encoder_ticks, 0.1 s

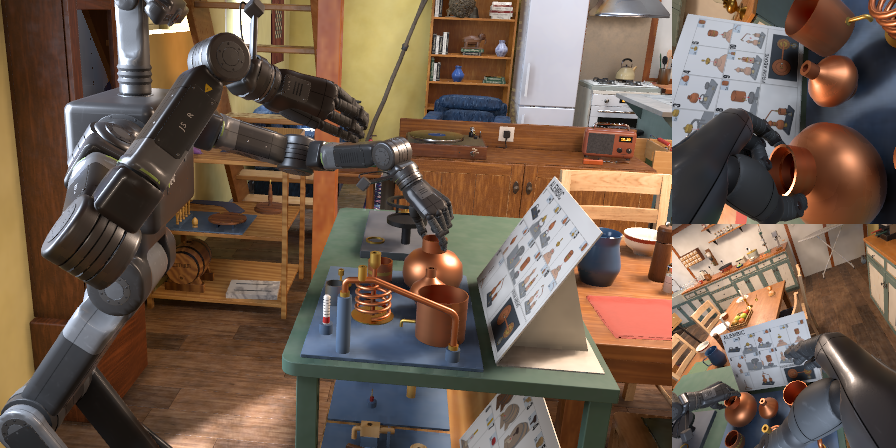R joints 56 72 -8 124 93 -73 86, 390 -236 445, 22 83 -52, 96 -27 -1, 96, tips 15 -12 123, 21 106 124, 4 106 125, -13 107 122, -28 104 102. L joints 66 33 -61 82 62 -58 -23, 615 138 115, 32 15 -94, -52 85 -4, 34, tips 15 -14 125, 15 -81 125, 7 -44 74, -10 -40 66, -21 -39 59. Torso joints 365. Base. Camera 463 -1359 609, -5 95 -30, 100 6 3
2686,2865,1959,3464,3106,1216,3028,96,15,-12,123,21,106,124,4,106,125,-13,107,122,-28,104,102,2796,2427,1357,2983,2754,1387,1785,34,15,-14,125,15,-81,125,7,-44,74,-10,-40,66,-21,-39,59,365,0,0,2048

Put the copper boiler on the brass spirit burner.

2686,2865,1959,3464,3106,1216,3028,96,15,-12,123,21,106,124,4,106,125,-13,107,122,-28,104,102,2796,2427,1357,2983,2754,1387,1785,16,18,-49,116,19,-47,116,7,-44,71,-10,-40,63,-21,-39,56,365,0,0,2048
